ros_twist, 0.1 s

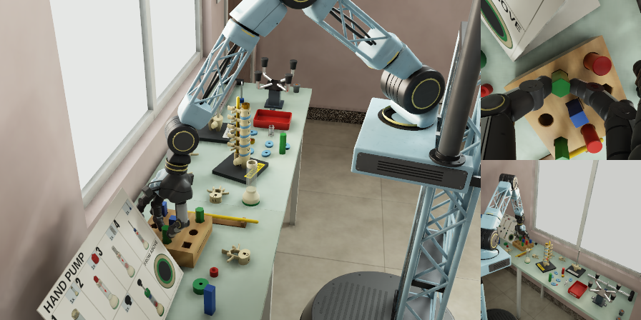R 622 470 904, 13 17 -98, 90 -43 4, 16, tips 0 -21 175, 30 97 176, 0 18 177, -30 94 177. Camera 52 1510 1815, 28 -81 -51, -94 -33 2

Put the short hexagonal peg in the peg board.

twist: {linear: {x: -0.001, y: 0.009, z: -0.037}, angular: {x: 0.00, y: 0.00, z: 0.00}}
gripper: {position: 0.001}
thumb: {thumb_x: 0.000, thumb_y: 0.000, thumb_z: 0.000}
index: {index_x: 0.000, index_y: 0.000, index_z: 0.000}
middle: {middle_x: 0.000, middle_y: 0.000, middle_z: 0.000}
ring: {ring_x: 0.000, ring_y: 0.000, ring_z: 0.000}
